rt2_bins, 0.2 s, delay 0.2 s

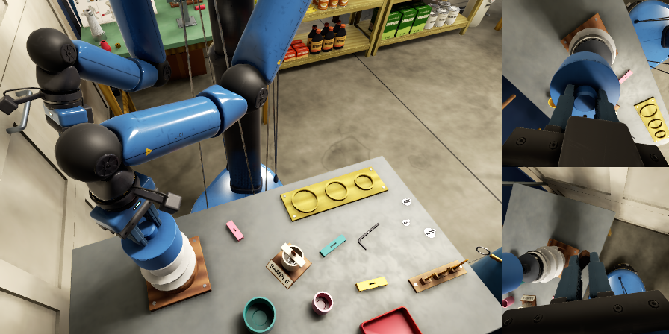R 404 -298 1133, 42 -10 -90, -60 -78 -19, 15. L 553 -103 1117, 0 0 -100, -93 37 0, 33. Base. Camera 779 125 1620, -60 -6 -80, -6 100 -3

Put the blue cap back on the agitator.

0 128 128 128 128 128 128 229 127 126 112 128 128 128 254 128 128 128
